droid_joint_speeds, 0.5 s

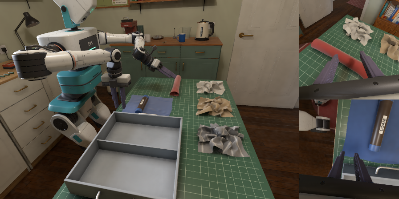R joints 109 57 -110 125 -84 81 -21, 367 -231 70, 0 0 -100, 100 -6 0, 28. L joints 86 22 -96 102 34 -91 -60, 609 108 100, 75 22 -62, 48 -83 28, 65. Torso joints 295. Base. Camera 655 -904 508, -17 85 -50, 98 17 -5

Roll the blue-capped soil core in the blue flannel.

[-0.02, 0.00, -0.01, 0.01, -0.02, -0.02, 0.01, 0.78, -0.02, -0.17, 0.30, -0.04, 0.55, -0.37, 0.38, 0.59, 0.001, 0.000, 0.000, 0.000]
